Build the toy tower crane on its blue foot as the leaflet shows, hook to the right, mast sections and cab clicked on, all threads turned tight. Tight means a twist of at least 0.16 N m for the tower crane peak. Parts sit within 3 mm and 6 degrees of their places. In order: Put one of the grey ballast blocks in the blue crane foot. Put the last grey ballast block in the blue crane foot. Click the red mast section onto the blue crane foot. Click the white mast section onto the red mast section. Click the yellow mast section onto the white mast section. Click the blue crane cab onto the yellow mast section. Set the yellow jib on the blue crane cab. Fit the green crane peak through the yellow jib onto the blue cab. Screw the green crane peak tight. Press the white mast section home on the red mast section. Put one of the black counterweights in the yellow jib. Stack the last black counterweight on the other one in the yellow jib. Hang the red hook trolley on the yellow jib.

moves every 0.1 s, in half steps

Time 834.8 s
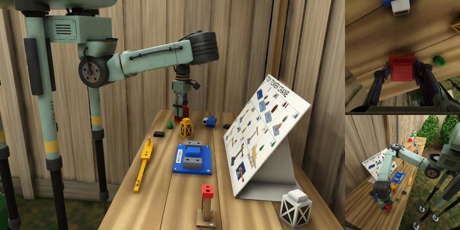C519 R511597557500600500450500414051e522520468

R500436500
R502418499
R500416500
R500426500
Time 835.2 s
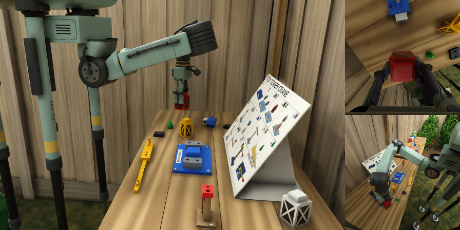C519 R511581557500600500450500414051e520513467

R500448500e493484498
R500468500
R500486500
hold
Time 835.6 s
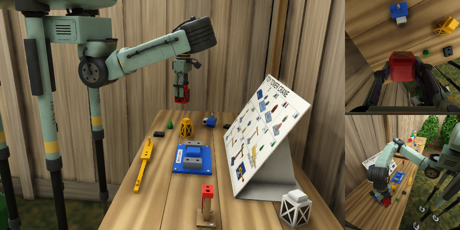C519 R511575557500600500450500414051e518510466

R500500500
hold
R500500497
R501500483500506500500
R503500463500512500500
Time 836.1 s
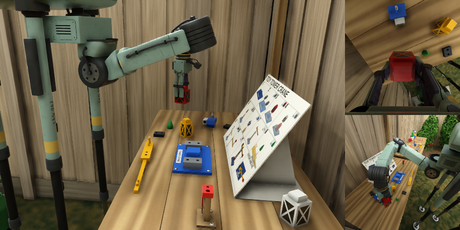C519 R512575554500600500447500415051e518510465

R504500436500522500500
R505500414500530500500
R507500397500534500500
R507500391498536501500e443502393
